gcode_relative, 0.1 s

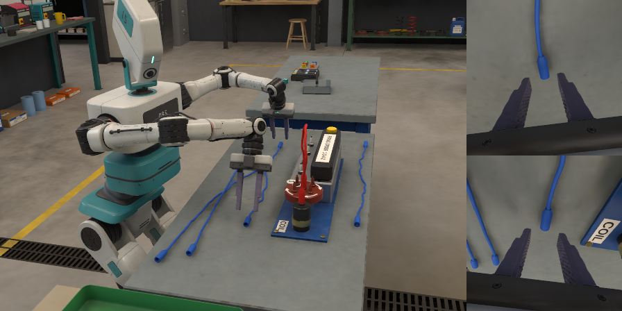R 510 -89 59, 12 -49 -86, 97 24 0, 44. L 351 555 57, -8 36 -93, -97 -24 0, 44. Base. Camera 1158 -1350 826, -44 81 -38, 88 47 -4

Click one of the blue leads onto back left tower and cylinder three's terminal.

T1 G91 G1 X0.4 Y0.3 Z-9.9
T2 G91 G1 X0.2 Y-0.5 Z-9.0
